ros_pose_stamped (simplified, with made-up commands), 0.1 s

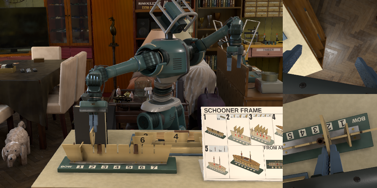R 206 -792 159, 21 -27 -94, -80 -60 0, 4. L 405 101 317, 0 0 -100, 0 100 0, 110. Base. Camera 1262 -1717 667, -63 74 -25, 76 65 -2
right_pose: {position: {x: 0.2058, y: -0.7924, z: 0.1589}, orientation: {x: 0.881, y: -0.441, z: 0.154, w: 0.075}}
right_gripper: {position: 0.0038}
left_pose: {position: {x: 0.4045, y: 0.1007, z: 0.3171}, orientation: {x: -0.001, y: 1.000, z: 0.000, w: 0.000}}
left_gripper: {position: 0.1100}
base: {forward: 0.0000, left: 0.0000, turn_left: 0.000}

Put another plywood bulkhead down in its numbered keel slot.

right_pose: {position: {x: 0.2059, y: -0.7921, z: 0.1489}, orientation: {x: 0.881, y: -0.440, z: 0.154, w: 0.075}}
right_gripper: {position: 0.0000}
left_pose: {position: {x: 0.4046, y: 0.1006, z: 0.3175}, orientation: {x: -0.001, y: 1.000, z: 0.000, w: 0.000}}
base: {forward: 0.0001, left: 0.0000, turn_left: 0.000}
